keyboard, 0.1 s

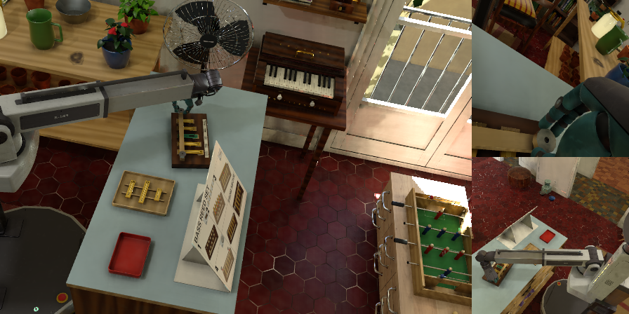R -12 1514 1527, 0 100 0, -93 0 37, 22, tips 17 29 122, 24 66 123, 6 67 123, -8 29 65, -17 31 57. Base. Camera 1584, 11 75 65, 99 -14 0

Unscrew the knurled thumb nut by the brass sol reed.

> d1 s1 e9 thumb -1 -1 -1
